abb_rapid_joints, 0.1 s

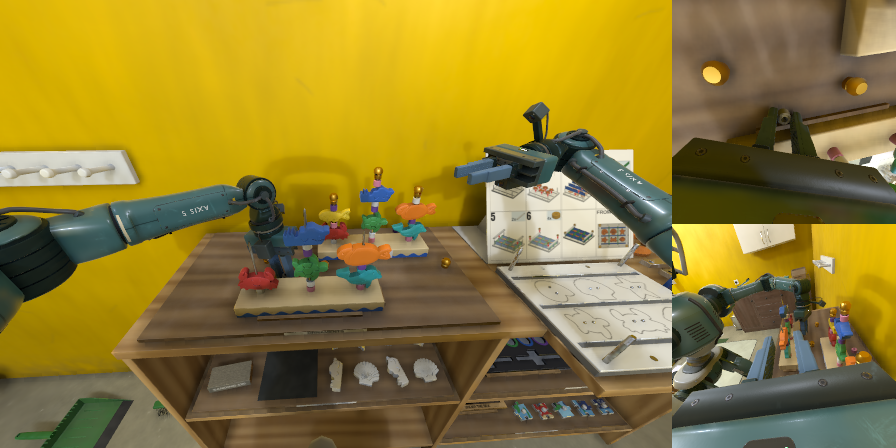R joints 83 52 -60 58 -24 99 -73, 511 -271 272, -14 98 -15, 99 15 0, 27. L joints 92 28 -93 80 -79 83 31, 522 97 31, -6 -16 -98, -34 -93 17, 19. Torso joints 278. Base. Camera 119 -5 409, 86 -4 -52, -5 -100 0
T_ROB_R: MoveAbsJ [82.9,52.3,-60.1,57.9,-23.6,99.0,-73.2], vmax, fine, tool0;
T_ROB_R: g_MoveTo 27.1;
T_ROB_L: MoveAbsJ [92.5,27.6,-93.3,79.6,-79.0,82.9,31.4], vmax, fine, tool0;
T_ROB_L: g_MoveTo 19.4;
Set_torso [277.6];
Set_base [0.0,0.0,0.0];

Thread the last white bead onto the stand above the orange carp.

T_ROB_L: g_MoveTo 13.2;
